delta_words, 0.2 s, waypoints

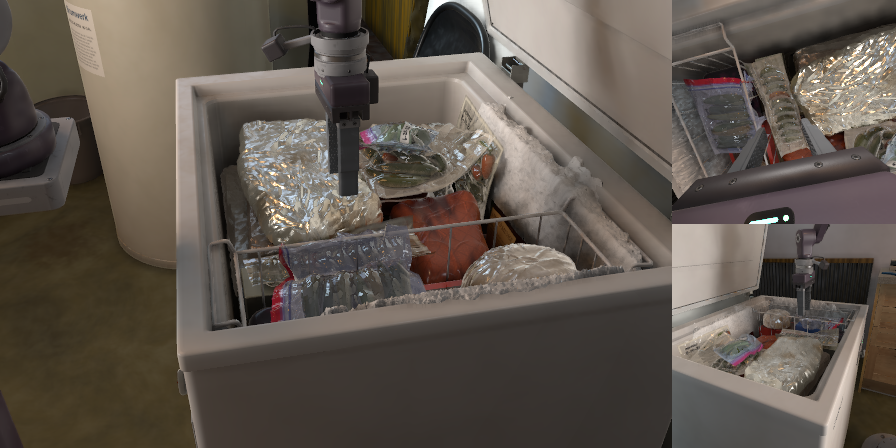R 1 446 805, 1 100 -5, -21 5 98, 58. Camera 1292, -1 55 84, 100 2 0

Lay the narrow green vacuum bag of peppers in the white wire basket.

R right 2 down 81 near 6 tipaway 2
